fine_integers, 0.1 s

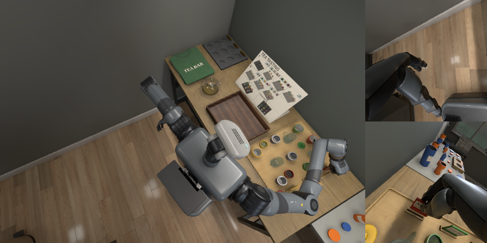R 641 -475 940, 16 -4 -99, -25 -97 0, 0, tips 17 38 123, 24 54 125, 6 54 124, -13 41 57. L 97 472 684, -15 -50 -85, 44 -80 40, 96, tips 17 13 122, 29 -106 123, 6 -107 125, -18 -107 121. Base. Camera -111 -53 2000, 24 34 -91, 76 -65 -4
64086,-47515,93955,30829,-3877,2494,0,1693,3847,12319,2410,5397,12485,560,5387,12396,-1339,4122,5737,9679,47199,68370,25752,5559,-3611,9600,1687,1264,12196,2906,-10598,12349,560,-10690,12459,-1799,-10703,12099,0,0,0

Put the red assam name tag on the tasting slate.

61925,-49196,97297,30844,-3764,2490,39,1894,5340,11801,2314,4597,12130,560,4754,12070,-1325,4130,5710,9655,47193,68375,25753,5557,-3605,9600,1684,1263,12196,2906,-10597,12349,560,-10690,12459,-1799,-10703,12099,0,0,-1
